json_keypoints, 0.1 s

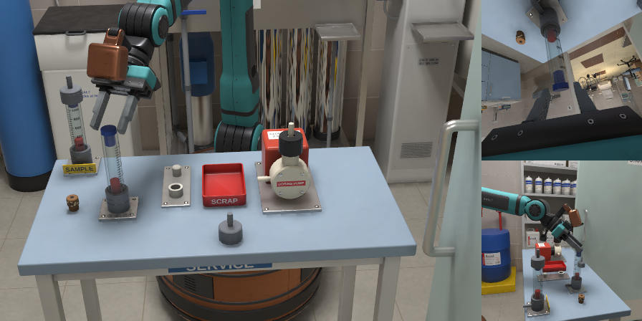R 680 -407 1056, 65 -43 -63, 55 84 0, 46. Camera 1802 -422 1610, -84 20 -50, 24 97 -2
{"arm": {"points": [601.9, -355.7, 1131.3, 661.6, -434.6, 1055.9, 697.8, -379.7, 1055.7]}}

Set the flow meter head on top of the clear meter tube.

{"arm": {"points": [604.3, -352.6, 1153.2, 659.1, -440.9, 1077.7, 707.5, -362.9, 1077.4]}}
